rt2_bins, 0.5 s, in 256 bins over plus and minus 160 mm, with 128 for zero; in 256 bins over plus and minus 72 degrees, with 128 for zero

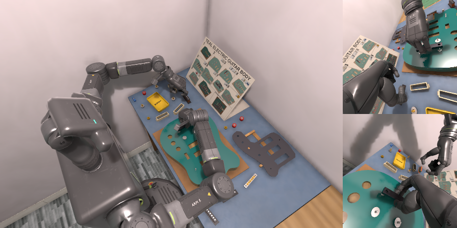R 403 172 913, -1 -1 -100, 4 100 -1, 14, tips 15 30 124, 24 58 126, 6 60 125, -10 43 56, -22 42 51. L 466 333 957, 0 0 -100, -60 80 0, 16, tips 17 -25 106, 17 -69 108, 6 -43 74, -10 -40 66, -21 -39 59. Base. Camera 126 -319 1890, 21 50 -84, 86 -51 -9

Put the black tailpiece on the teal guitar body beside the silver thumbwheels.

0 128 128 122 128 128 127 255 128 128 128 128 128 128 128 128 128 128 128 128 128 128 128 128 128 128 128 128 128 212 128 128 128 128 128 128 128 128 128 128 128 128 128 128 128 128 128 128
